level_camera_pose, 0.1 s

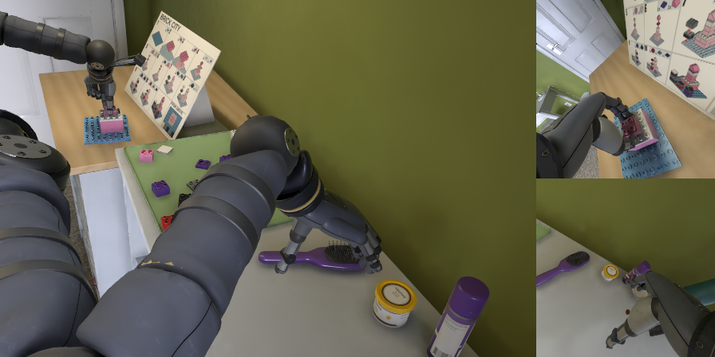R 114 441 465, 0 100 1, 96 0 28, 96, tips 15 -12 123, 21 106 124, 4 106 125, -13 107 122, -28 104 102. L -415 618 1235, 0 100 -1, 39 -1 -92, 33, tips 15 -23 125, 24 -72 125, 6 -72 127, -10 -40 65, -21 -39 60. Base. Camera 1492, 5 56 83, 100 -9 0
R528610366500600501596500528096t500500500i500500500m500500500r500500500l500500500 L396655559500600499539499408033t500500500i500500500m500500500r500500500l500500500 B500500500

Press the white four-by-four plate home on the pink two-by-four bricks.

L395658559502600496539496408035t500501500i499500500m500500499r500501499
